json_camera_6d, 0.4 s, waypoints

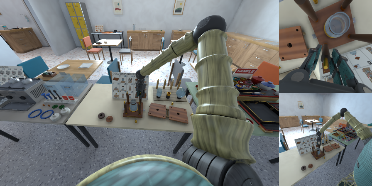R 11 23 922, 0 76 65, -75 -42 51, 34. Base. Head -27 41. Camera 771, 0 -76 -66
{"arm": {"position": [0.011, 0.023, 0.922], "rotation": [-0.661, 0.486, -0.572, -0.751, -0.425, 0.506], "gripper": 0.034}, "base": [0.000, 0.000, 0.000], "head": [-0.468, 0.714]}

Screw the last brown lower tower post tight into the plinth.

{"arm": {"position": [0.010, 0.024, 0.922], "rotation": [0.169, 0.638, -0.751, -0.986, 0.111, -0.127], "gripper": 0.034}, "base": [0.000, 0.000, 0.000], "head": [-0.467, 0.714]}
